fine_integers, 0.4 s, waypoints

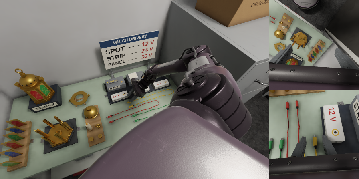R 440 -415 62, 32 57 -76, 87 -49 0, 41. L 471 181 536, 0 0 -100, 0 100 0, 110. Base. Head -50 53. Camera 104 -59 817, 38 -46 -80, -77 -64 0
44018,-41503,6207,-22960,-13379,-8551,4113,47115,18102,53631,8,-31395,-20,11000,0,0,0,-8748,9275

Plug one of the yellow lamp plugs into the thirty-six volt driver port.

43943,-41482,1457,-22841,-13494,-8512,2773,47076,18113,53649,9,-31407,-1,11000,-2,2,0,-8743,9275
